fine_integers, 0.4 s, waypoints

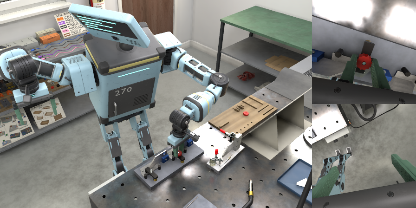R 336 -482 425, 0 0 -100, 0 -100 0, 110. L 455 69 64, 0 0 -100, 27 -96 0, 29. Base. Camera 1329 -505 1125, -71 37 -59, 48 88 -2
33630,-48184,42548,-31404,-7,-11,11000,45507,6880,6400,-31103,-4340,-2,2881,0,0,0

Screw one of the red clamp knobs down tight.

33662,-48169,42550,-31405,-6,-7,11000,45590,6927,6392,-30206,8601,-11,39,0,-2,0
